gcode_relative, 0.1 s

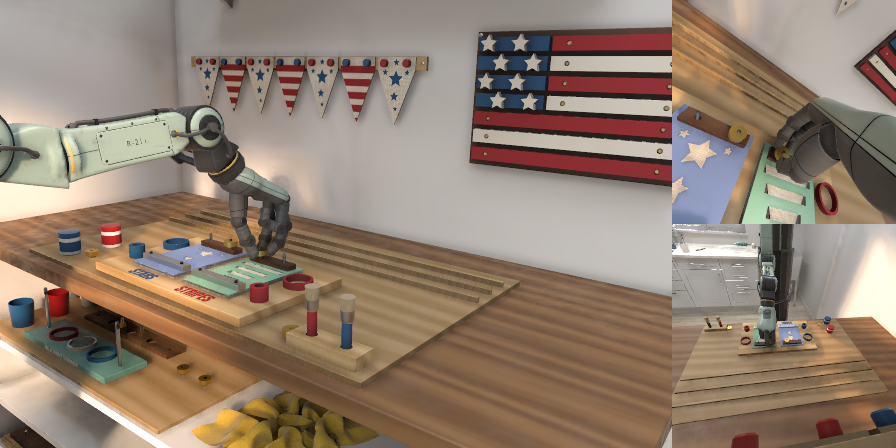R 560 195 62, 3 1 -100, 97 24 3, 13, tips 13 40 147, 32 69 149, 7 75 150, -14 52 68. Base. Camera 192 -825 380, 45 86 -24, 89 -46 2

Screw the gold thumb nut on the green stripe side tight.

G91 G1 X0.4 Y-0.3 Z0.9 A0.2 B-0.1 C-0.2 S0.1
M100 (thumb) -7.7 -13.0 4.1
M100 (index) 2.0 5.0 2.0
M100 (middle) 0.0 8.0 3.0
